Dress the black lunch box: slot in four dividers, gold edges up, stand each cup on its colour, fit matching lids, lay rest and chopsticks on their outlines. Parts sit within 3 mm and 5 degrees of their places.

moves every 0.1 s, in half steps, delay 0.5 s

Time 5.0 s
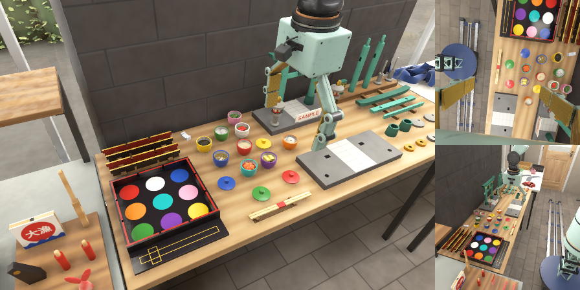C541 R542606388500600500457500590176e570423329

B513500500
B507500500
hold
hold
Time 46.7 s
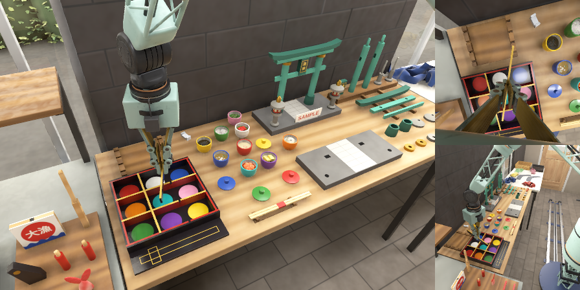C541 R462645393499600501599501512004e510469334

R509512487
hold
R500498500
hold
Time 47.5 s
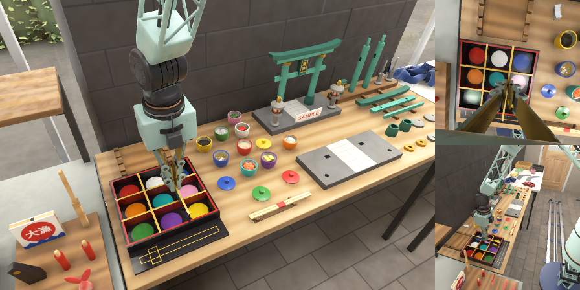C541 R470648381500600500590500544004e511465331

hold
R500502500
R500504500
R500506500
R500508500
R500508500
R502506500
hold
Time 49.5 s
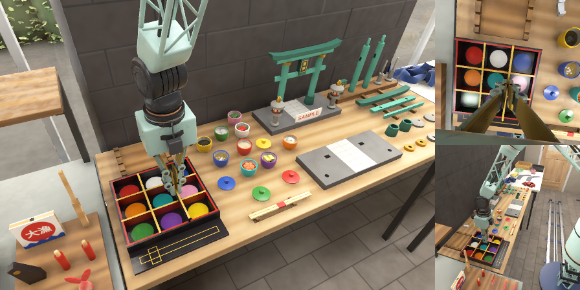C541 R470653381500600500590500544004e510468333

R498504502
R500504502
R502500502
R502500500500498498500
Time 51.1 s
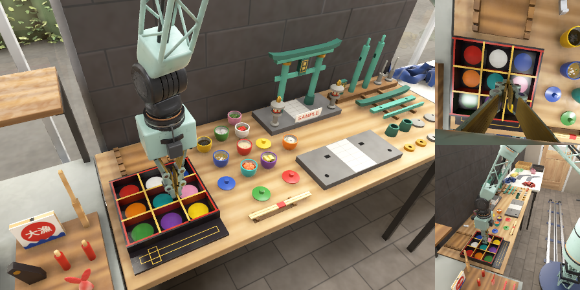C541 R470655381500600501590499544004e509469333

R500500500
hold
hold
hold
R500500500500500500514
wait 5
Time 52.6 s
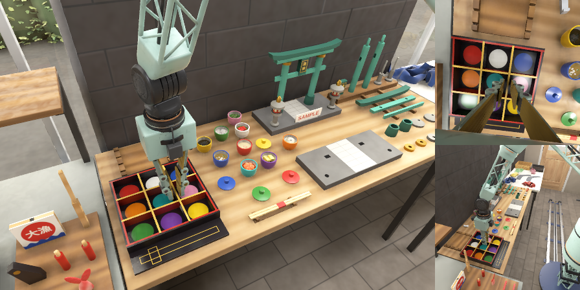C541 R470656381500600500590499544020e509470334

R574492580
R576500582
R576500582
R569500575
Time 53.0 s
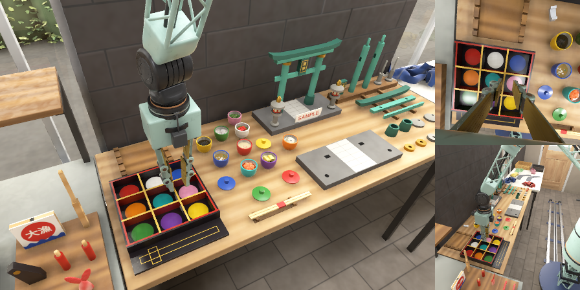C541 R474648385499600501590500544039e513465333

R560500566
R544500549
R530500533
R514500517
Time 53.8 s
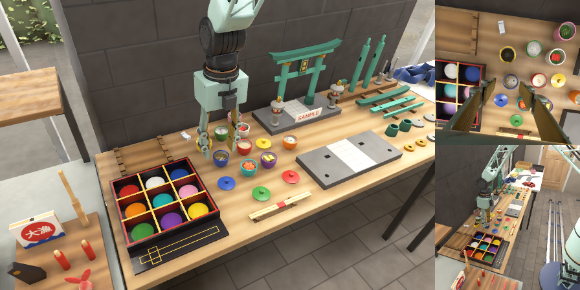C541 R502646415499600499590501543072e534469350

R500516498500500500500
R500532498
R500536498
R500526498
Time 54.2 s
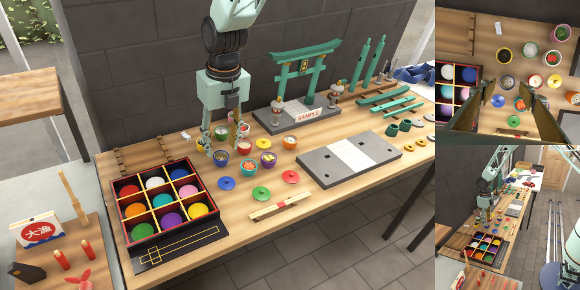C541 R503646416500600500590500543072e535469350

R500514500
hold
R500500500
R500498500500500500474
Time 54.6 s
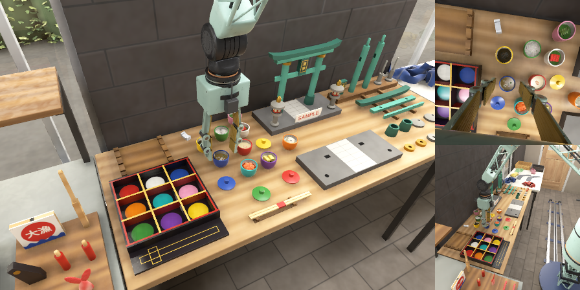C541 R503651416500600500590500543072e535471352

hold
hold
hold
hold
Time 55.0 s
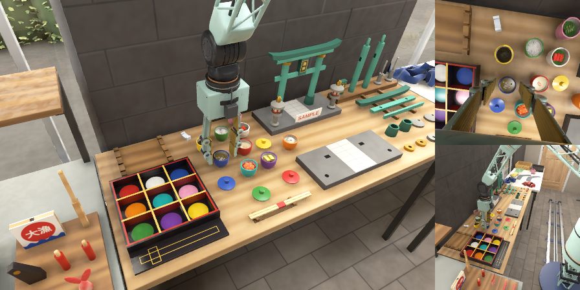C541 R503653416500600500590500543072e534474353

hold
hold
R500500500500500500493
R500500500500500500504
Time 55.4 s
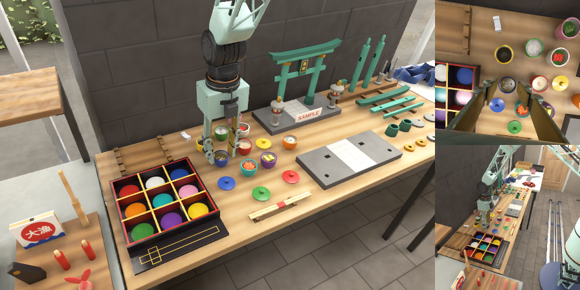C541 R503653416500600500590500543053e534474353

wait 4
R500480500
R498458498
R487434493
R470426487
R443444474
R417472463
R405496459
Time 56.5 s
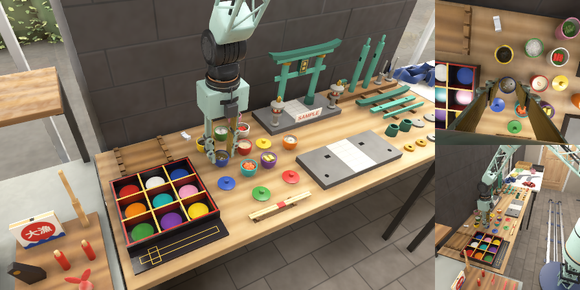C541 R503650416500600500590500543050e535471351

R409500458
R419508465
R434518469
R457526479
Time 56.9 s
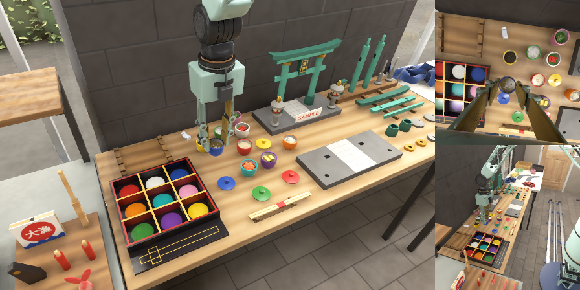C541 R496638413500600500590500543050e533464345

R481526490
R494516499
hold
hold
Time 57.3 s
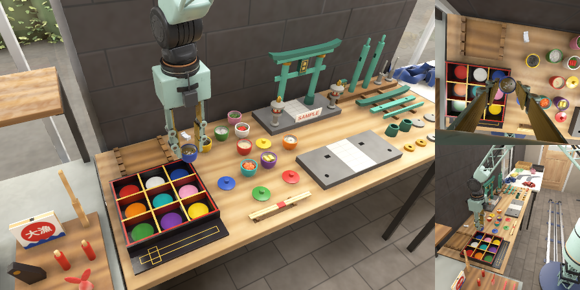C541 R477638404502600501590498543050e520466339

R502522500
R502542500
R500544500
R500528500
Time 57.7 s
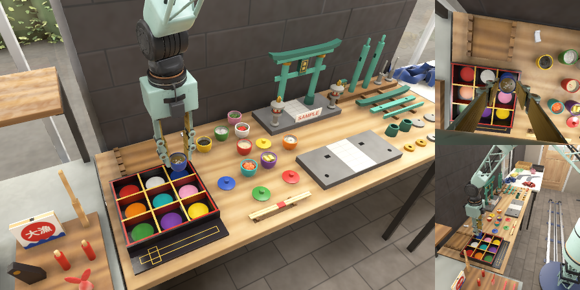C541 R471643401501600500590499543050e516469339

R500514500
R500506500500500500513
hold
hold
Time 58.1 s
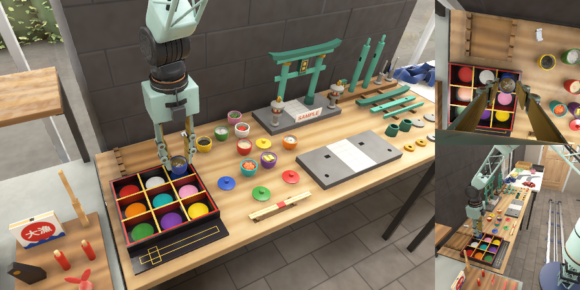C541 R471647401501600500590500543050e515472340

hold
hold
hold
R502480500
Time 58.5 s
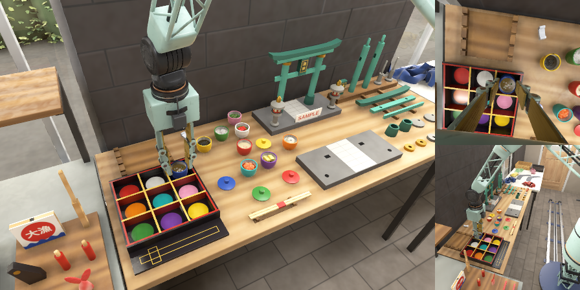C541 R471651401500600500590500543050e514475342

R508462503500500500509
R539462520
R571478540
R591494552
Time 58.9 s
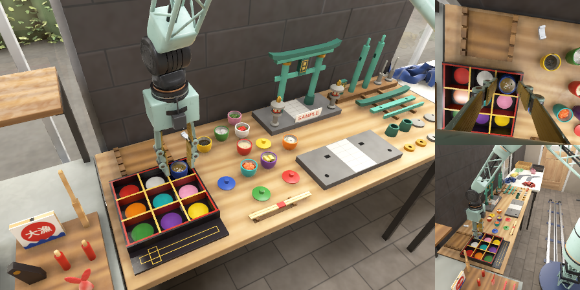C541 R471651401500600500590500543064e514475342

R593500552
R593506552500500500500
R595504552
R595504552
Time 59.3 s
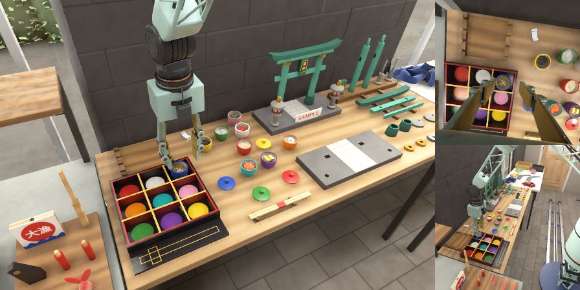C541 R476645404500600500590499543072e517470341

R593504552
R584504547
R573502540
R554502530
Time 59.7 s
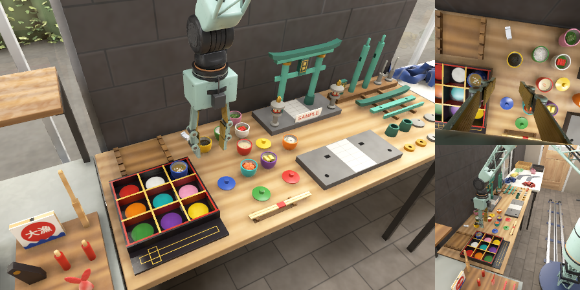C541 R497645416499600499590501543072e531469348

R535502520
R515500510
hold
hold
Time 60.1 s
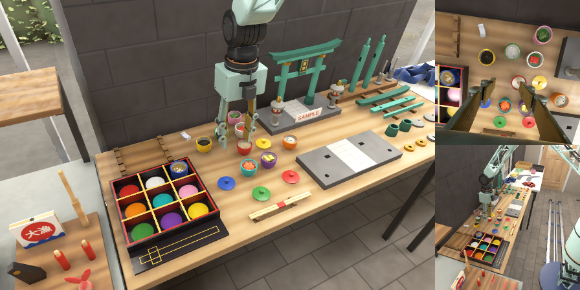C541 R516646426499600499590501543072e544471355

R500500498
hold
hold
hold
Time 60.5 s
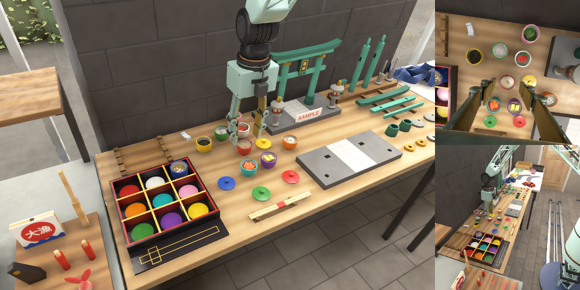C541 R523646430499600499590501543072e549472358

R500516500
R500532500
R498538500
R500528498
R500514498
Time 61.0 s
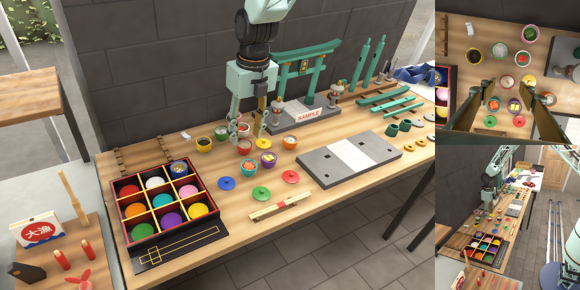C541 R523646430500600500590500543072e549471358

R500504500
hold
R500500500502500500474
hold
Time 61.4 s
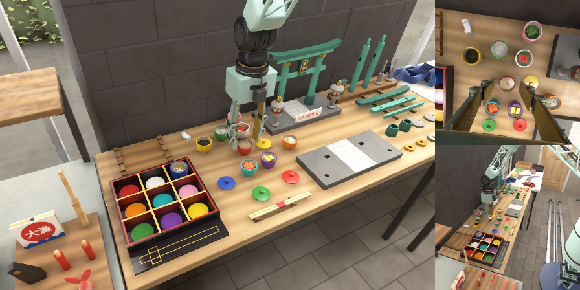C541 R522651430500600500590500543072e548475360

R500500500500500500500
hold
hold
R500500500500500500493
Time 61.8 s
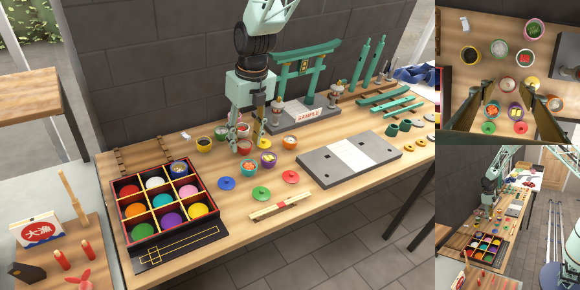C541 R522653430500600500590500543073e547476361

hold
hold
R500478500
R498454500
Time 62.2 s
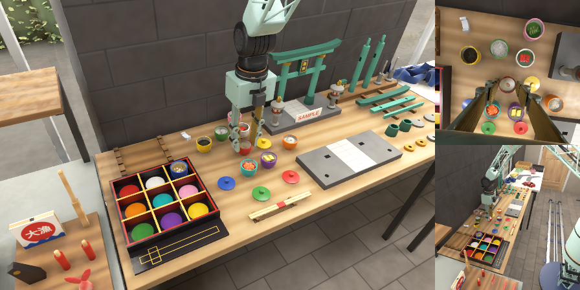C541 R522653430500600500590500543050e547476361

R485430492
R466428482
R438448467
R414476456
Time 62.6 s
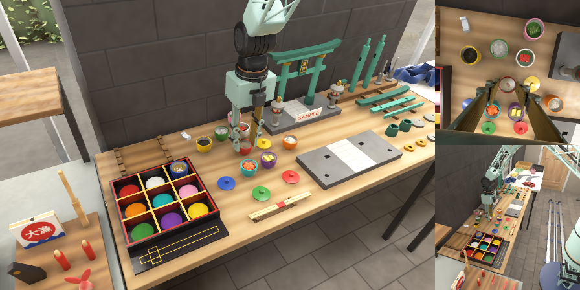C541 R522653430500600500590500543050e547476361

R404498449
R404500449
R404500451
R404502451
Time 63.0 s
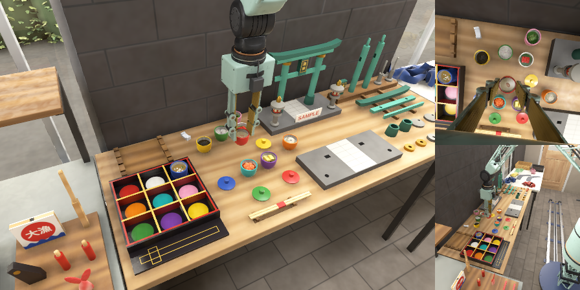C541 R517638427500600501590500543050e547467354

R404500449
R404500449
R405500448
R406500450
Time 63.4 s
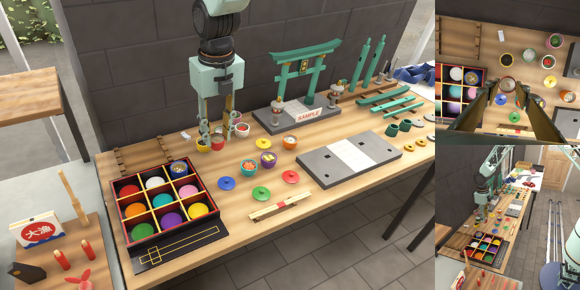C541 R497637416501600501590498543050e535465347

R406500450
R404500451
R404500451
R406500452
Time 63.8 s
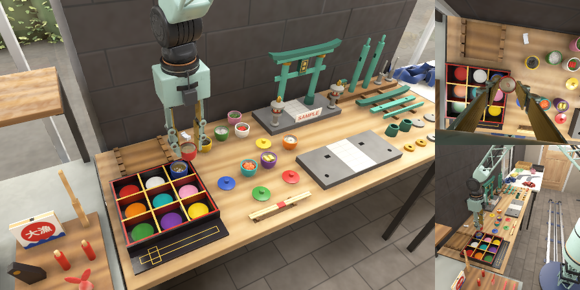C541 R476637405501600501590498543050e522466340

R416508455
R429516464
R455526477
R479526490
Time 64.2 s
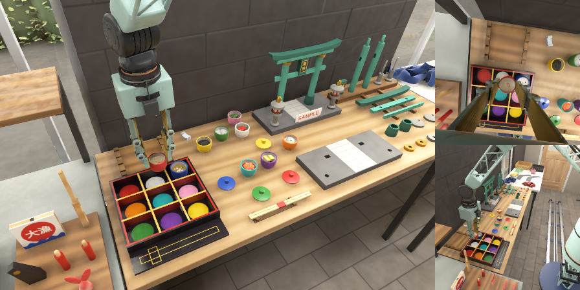C541 R452637393502600500590498543050e506469330

R496518496
hold
hold
hold
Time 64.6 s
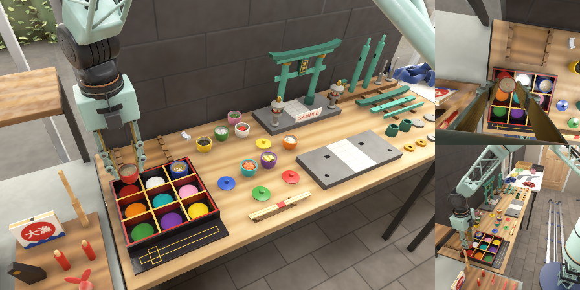C541 R438640385502600500590498543050e498472326

R500522502
R502542500
R502546500
R502528500
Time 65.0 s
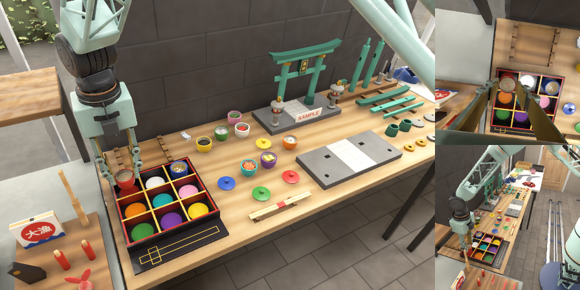C541 R436643384500600500590500543050e496475326

R500512500
R500506500500500500513
hold
R500502500
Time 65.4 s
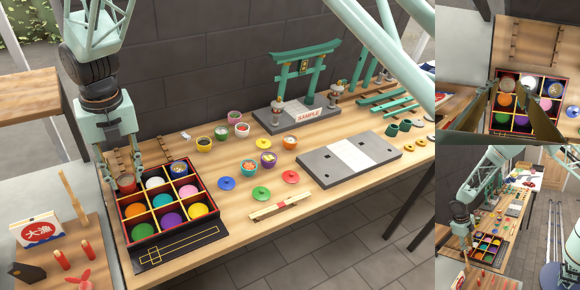C541 R436649384501600499590500543050e495478328

hold
hold
hold
hold
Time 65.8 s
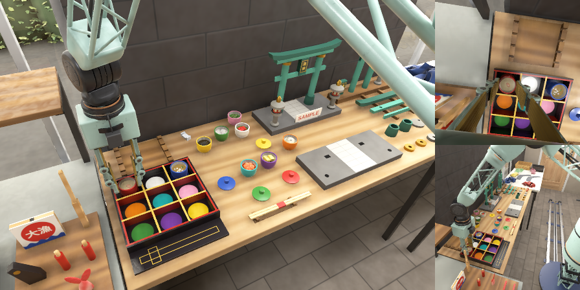C541 R437651384500600500590500543050e494480329

hold
R500478502
R507460507500500500509
R534460530500502500500
R561480555500506500500
R575494572498510500500
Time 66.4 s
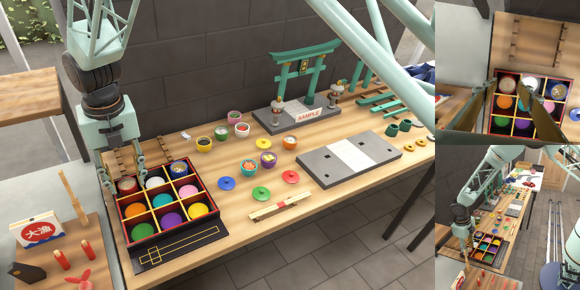C541 R437651384500600500590500543063e494480329

R579498573500512500500
R579504573500514500500
R581504571500514500500
R579504573502512498500
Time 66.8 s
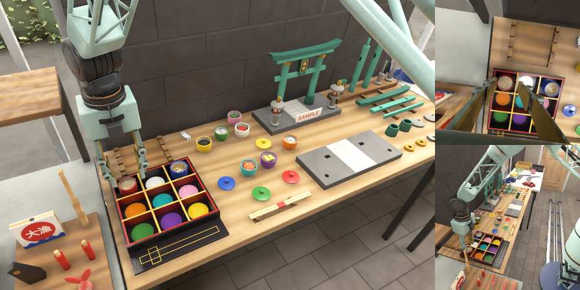C541 R439645387500600501590499543064e497476329

R579504573502512498500
R579502573502512498500
R579502573502512498500
R572504564502512498500
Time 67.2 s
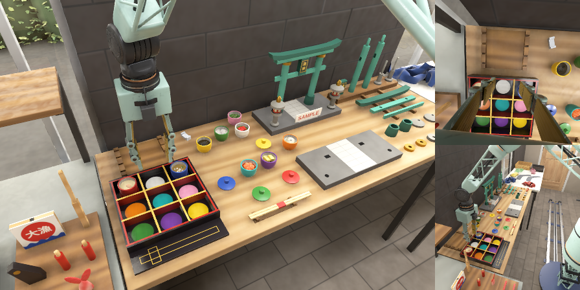C541 R456645403499600500594501535072e508476339

R563504555502510500500
R545502543
R529502529
R514500515
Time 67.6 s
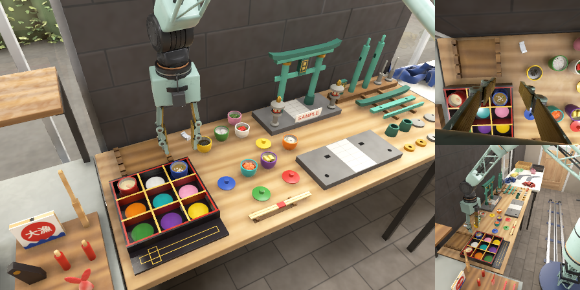C541 R473645419499600499597501526072e520478348

hold
hold
R498500498502500498500
hold
